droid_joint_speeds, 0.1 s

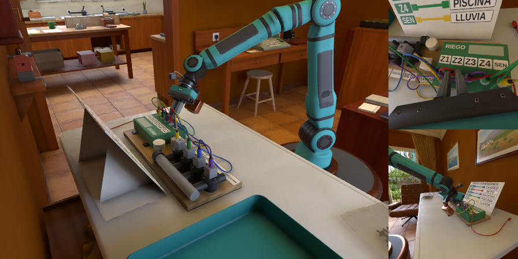R joints 8 6 112 48 39 104, 792 3 105, 55 40 -74, 59 -81 0, 12. Camera 980 999 558, -24 -86 -46, -96 27 -1

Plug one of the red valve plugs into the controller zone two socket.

[-0.01, 0.03, 0.02, 0.04, -0.04, -0.05, 1.00]
